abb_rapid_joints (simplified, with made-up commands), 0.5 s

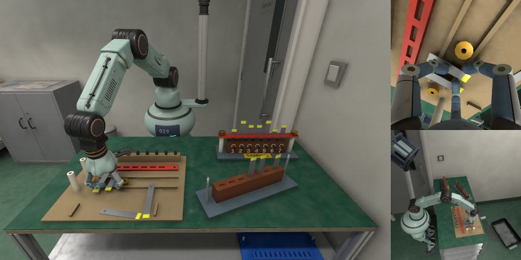R joints 13 51 74 0 58 -13, 559 -140 21, -14 1 -99, 99 0 -14, 31, tips 0 -23 133, 20 12 132, -20 12 133. Torso joints 313. Base. Camera 1040 156 493, -88 1 -47, 1 100 0
MoveAbsJ [13.3,50.8,74.3,-0.3,57.9,-13.2], v10, fine, tool0;
g_MoveTo 30.6;
Set_thumb [0.0,-23.4,132.8];
Set_index [20.2,11.7,132.5];
Set_middle [-20.0,11.7,132.7];
Set_torso [313.2];
Set_base [0.0,0.0,0.0];

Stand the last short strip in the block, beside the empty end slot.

MoveAbsJ [13.2,50.9,74.4,-0.3,57.7,-13.2], v10, fine, tool0;
g_MoveTo 19.9;
Set_thumb [0.0,-17.4,132.8];
Set_index [16.2,9.7,132.5];
Set_middle [-16.0,8.6,132.7];
Set_base [-0.1,0.0,0.0];
